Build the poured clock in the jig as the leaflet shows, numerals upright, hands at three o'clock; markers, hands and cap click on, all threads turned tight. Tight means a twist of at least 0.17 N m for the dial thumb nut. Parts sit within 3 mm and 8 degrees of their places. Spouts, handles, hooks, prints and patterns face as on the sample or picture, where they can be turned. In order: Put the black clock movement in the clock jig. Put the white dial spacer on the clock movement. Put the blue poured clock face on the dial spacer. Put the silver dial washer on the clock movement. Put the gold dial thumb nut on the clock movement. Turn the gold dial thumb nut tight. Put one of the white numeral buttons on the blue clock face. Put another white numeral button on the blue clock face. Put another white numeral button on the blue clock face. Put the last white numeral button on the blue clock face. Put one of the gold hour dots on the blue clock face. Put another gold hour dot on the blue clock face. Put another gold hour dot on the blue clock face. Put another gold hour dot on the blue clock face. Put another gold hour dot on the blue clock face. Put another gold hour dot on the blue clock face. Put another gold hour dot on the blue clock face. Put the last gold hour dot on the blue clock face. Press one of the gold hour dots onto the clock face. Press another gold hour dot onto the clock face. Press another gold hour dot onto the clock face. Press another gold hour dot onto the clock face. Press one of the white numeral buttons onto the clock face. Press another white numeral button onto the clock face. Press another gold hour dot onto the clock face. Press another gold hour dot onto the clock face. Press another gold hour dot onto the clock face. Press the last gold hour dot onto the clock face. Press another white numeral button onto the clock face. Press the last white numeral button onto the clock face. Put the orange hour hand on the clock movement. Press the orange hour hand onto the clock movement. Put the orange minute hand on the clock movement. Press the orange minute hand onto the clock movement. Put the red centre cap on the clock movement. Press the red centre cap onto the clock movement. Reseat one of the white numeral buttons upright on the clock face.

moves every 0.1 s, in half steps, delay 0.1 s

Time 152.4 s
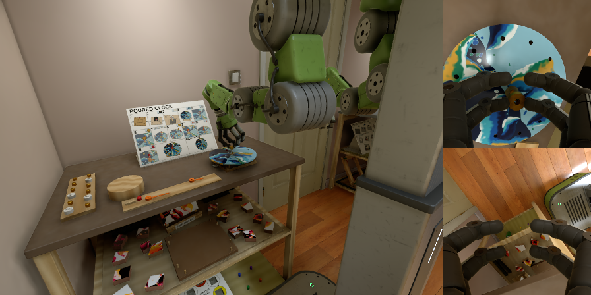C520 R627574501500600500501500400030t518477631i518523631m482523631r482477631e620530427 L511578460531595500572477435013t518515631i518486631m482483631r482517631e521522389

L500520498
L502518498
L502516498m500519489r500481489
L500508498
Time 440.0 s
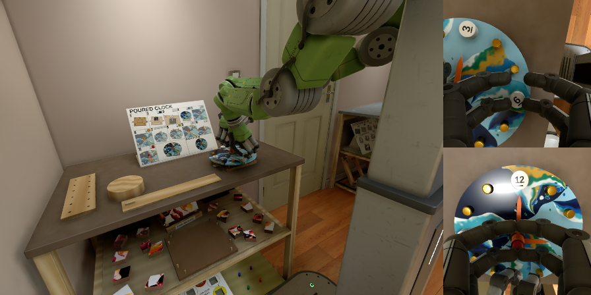C520 R506578460495600505585501553000t518493630i518506630m482507626r482493626e578507428 L522581441529593523562500421014t518515630i518485631m482485630r482515631e535512357

R502484500 Lt500508500i500492500
R500478502502506502500 L502498500
R499474506502512502500m500497499 L504496497502502500500
R500484514504522501500 L505494495504512497500
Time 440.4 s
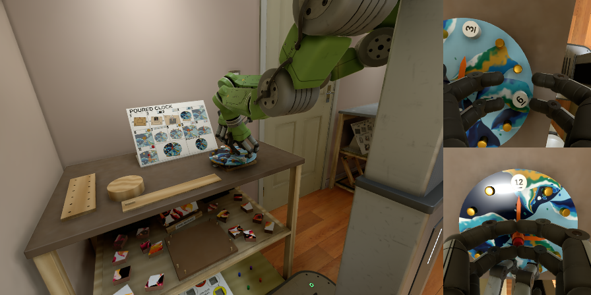C520 R505574461496600506586501551000t518493630i518506630m482506630r482493630e579507428 L522580442529593523562500421031t518524630i518477631m482476630r482524631e535512357

R497490521504532501500 L503496495505524493500
R495496523504532501500 L501496496505530491500
R495498521502528502500 L501494496505532491500
R500500510502516502500 L503494495504534489500
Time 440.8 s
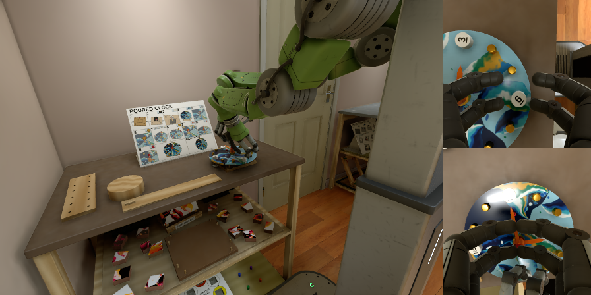C520 R504572466497600509595500531000t518493630i518506630m482506630r482493630e577506429 L523579440538590520547500412032t518524631i518476631m482476630r482524631e534512359

R502498502 L503494495504532487500
L503494495507524481500
R502498498500500500500 L501496496508514474500
L499498496507506469500
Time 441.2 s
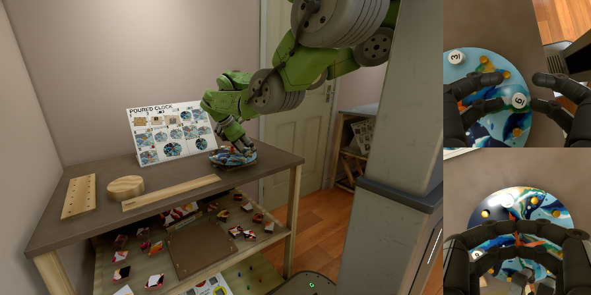C520 R504572467497599510596500527000t518493630i518506630m482506630r482493630e577506429 L523578440553584516528500404032t518524631i518476631m482476630r482524631e531512364

L498498498507502467500
L496496499509502466500
L498498498509502466500
L498498498509500466500
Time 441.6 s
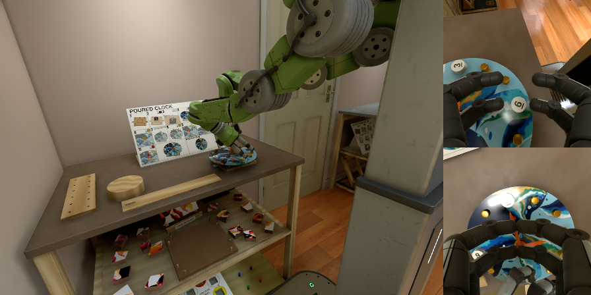C520 R504572467497599510596500527000t518493630i518506630m482506630r482493630e577506429 L523577439572567519525500403032t518524631i518476631m482476630r482524631e526512370

L497498496509500466500
Rm500498499 L497498496509500466500
L498498498509502466500
L498498498507502469500
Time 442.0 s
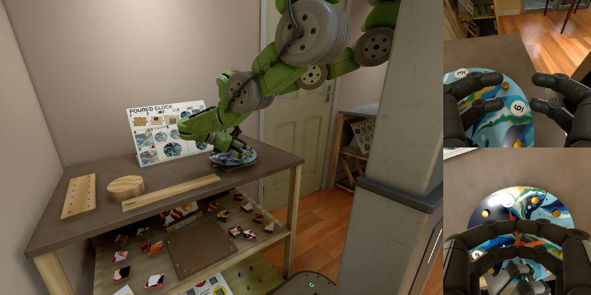C520 R504572466497599510596500527000t518493630i518506630m482506630r482493630e577506429 L522576439587544523525500403032t518524631i518476631m482476630r482524631e518513376

L498498498506500475500
Rr500502499 L500500498504500485500
Ri500498499
hold
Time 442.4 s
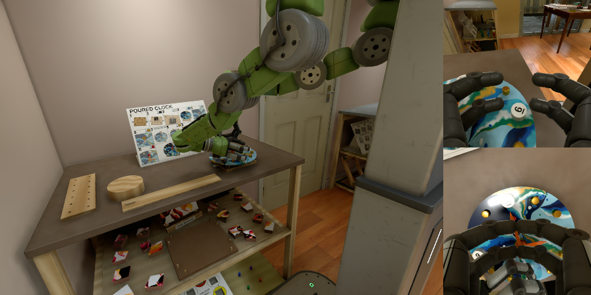C520 R504572467497599510596500527000t518493630i518506630m482506630r482493630e577506429 L521575439593529524525500403032t518524631i518476631m482476630r482524631e511513381

hold
hold
hold
L506498499
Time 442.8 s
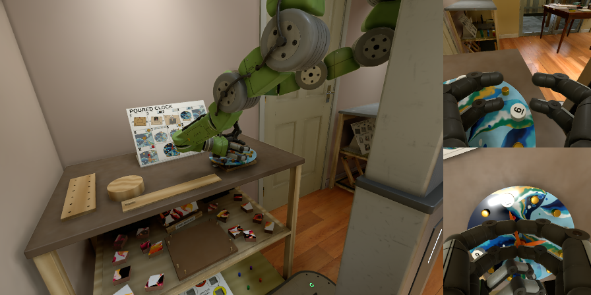C520 R504572466497599510596500527000t518493630i518506630m482506630r482493630e577506429 L522575439593529524525500403032t518524631i518476631m482476630r482524631e511513381

L508496497
hold
L504498497
hold
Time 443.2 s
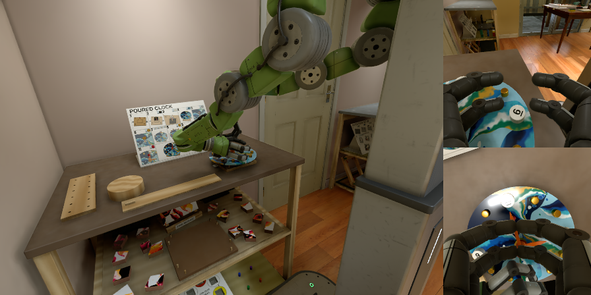C520 R504572466497599510596500527000t518493630i518506630m482506630r482493630e577506429 L522575439593529524525500403032t518524631i518476631m482476630r482524631e511513381

hold
R507500493 L502508500500498500500t500499500i500501500m500501500r500499500
R510502486 L502518498500496500500
R512502484 L504520497500496500500
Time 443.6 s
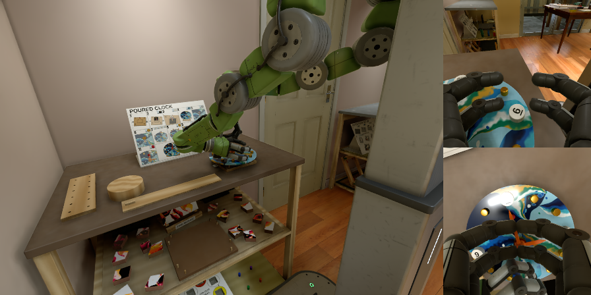C520 R505572466497599510596500527000t518493630i518506630m482506630r482493630e577506429 L522576439592529524526500403031t518524631i518476631m482476630r482524631e511513381

R512502484 L504518497498496500500
R512502484 L504516497
R510500486 L502512500500498502500
R507500491
